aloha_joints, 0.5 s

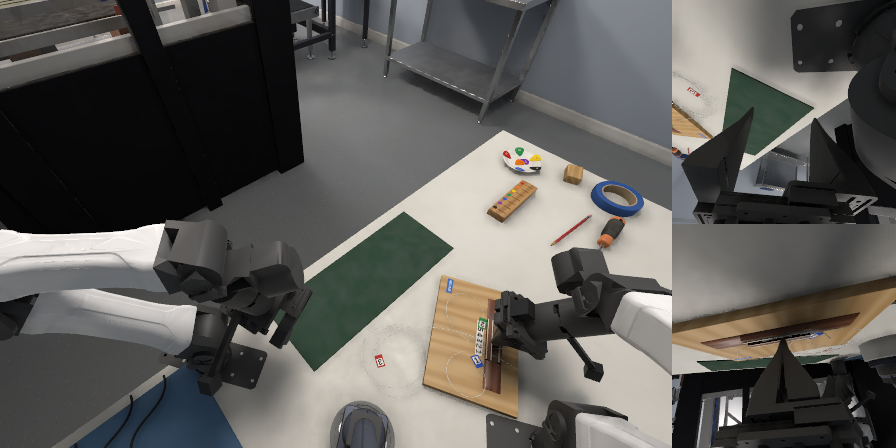R joints 7 -28 148 51 55 -75, 212 -216 30, 5 59 -81, -100 9 0, 0. L joints 69 -47 142 69 104 49, 110 195 79, 32 -16 -93, 30 95 -6, 75. Camera -85 20 642, 63 16 -76, 25 -97 0
[1.196, -0.823, 2.475, 1.210, 1.809, 0.863, 1.00, 0.128, -0.493, 2.589, 0.891, 0.957, -1.301, 0.00]

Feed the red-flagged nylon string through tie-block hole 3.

[1.196, -0.823, 2.475, 1.210, 1.809, 0.863, 1.00, 0.161, -0.498, 2.572, 0.902, 0.995, -1.266, 0.00]
